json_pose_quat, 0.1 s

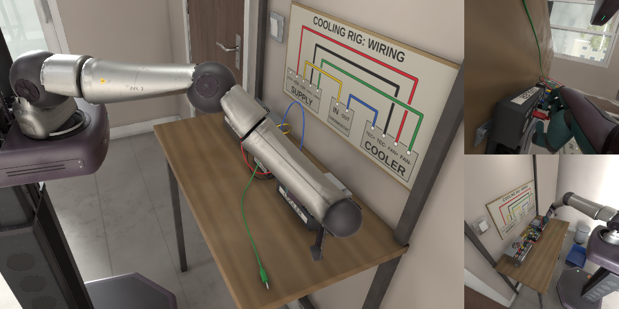R 635 -138 62, 63 60 -50, -69 72 0, 13, tips 17 27 106, 18 66 108, 7 43 72, -10 41 62, -21 39 56. Base. Camera 269 -743 660, 20 79 -58, 97 -25 0
{"arm": {"position": [0.635, -0.138, 0.062], "rotation": [0.463, -0.321, 0.805, 0.186], "gripper": 0.013, "thumb": [0.017, 0.027, 0.106], "index": [0.018, 0.066, 0.108], "middle": [0.007, 0.043, 0.072], "ring": [-0.010, 0.041, 0.062], "little": [-0.021, 0.039, 0.056]}, "base": [0.000, 0.000, 0.000]}

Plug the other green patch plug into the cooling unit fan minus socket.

{"arm": {"gripper": 0.012, "thumb": [0.018, 0.028, 0.106], "index": [0.018, 0.067, 0.108], "middle": [0.006, 0.043, 0.074], "ring": [-0.010, 0.041, 0.064], "little": [-0.021, 0.039, 0.060]}}
